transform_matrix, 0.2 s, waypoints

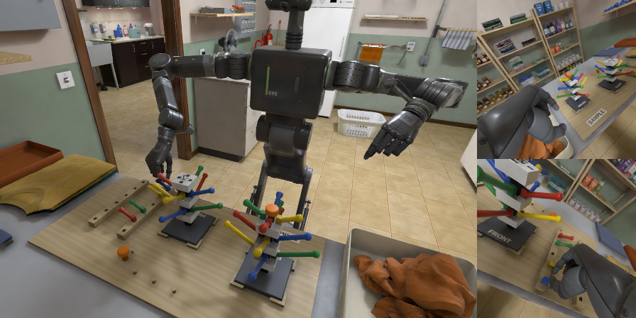R 437 -324 90, 1 10 -99, 100 -7 0, 0, tips 16 36 122, 17 56 122, 6 43 72, -10 40 64, -21 39 58. L 361 324 313, 15 -39 -91, -93 26 -26, 18, tips 15 -24 124, 16 -70 125, 6 -44 74, -10 -40 66, -22 -39 60. Base. Camera 1063 235 644, -80 -34 -50, -40 92 2
right matrix: 0.067 0.998 0.007 0.437 0.992 -0.068 0.102 -0.324 0.102 0.000 -0.995 0.090; gripper: 0.000; thumb: 0.016 0.036 0.122; index: 0.017 0.056 0.122; middle: 0.006 0.043 0.072; ring: -0.010 0.040 0.064; little: -0.021 0.039 0.058
left matrix: -0.334 -0.931 0.146 0.361 -0.885 0.257 -0.389 0.324 0.325 -0.259 -0.910 0.313; gripper: 0.018; thumb: 0.015 -0.024 0.124; index: 0.016 -0.070 0.125; middle: 0.006 -0.044 0.074; ring: -0.010 -0.040 0.066; little: -0.022 -0.039 0.060
base: 0.000 0.000 0.000

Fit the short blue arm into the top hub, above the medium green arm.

right matrix: 0.070 0.998 0.010 0.438 0.992 -0.070 0.108 -0.327 0.108 0.002 -0.994 0.075; gripper: 0.015; thumb: 0.015 0.025 0.125; index: 0.016 0.069 0.126; middle: 0.006 0.043 0.075; ring: -0.010 0.040 0.067; little: -0.021 0.039 0.059
left matrix: -0.334 -0.931 0.146 0.361 -0.884 0.256 -0.390 0.324 0.326 -0.260 -0.909 0.313; index: 0.015 -0.070 0.125; ring: -0.010 -0.041 0.066; little: -0.021 -0.039 0.059
